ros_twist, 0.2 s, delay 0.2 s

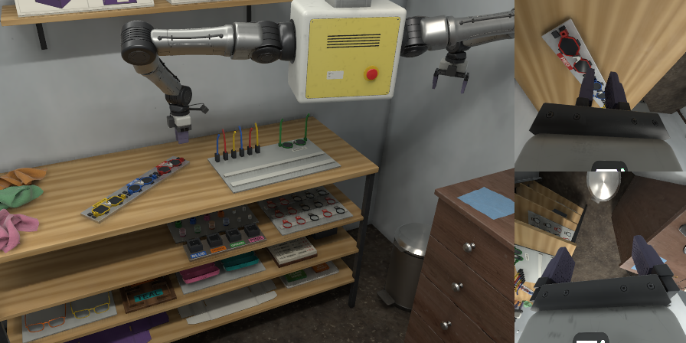R 241 -520 306, 0 0 -100, -57 -82 0, 94. L 224 515 159, 0 0 -100, -96 -28 0, 21. Base. Camera -1389 459 959, 85 -12 -51, -14 -99 0

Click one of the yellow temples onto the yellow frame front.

right_twist: {linear: {x: 0.000, y: 0.000, z: 0.000}, angular: {x: 0.00, y: 0.00, z: 0.00}}
right_gripper: {position: 0.094}
left_twist: {linear: {x: 0.102, y: -0.237, z: -0.003}, angular: {x: -0.04, y: -0.02, z: 1.21}}
left_gripper: {position: 0.021}
cmd_vel: {linear: {x: 0.000, y: 0.000}, angular: {z: 0.00}}
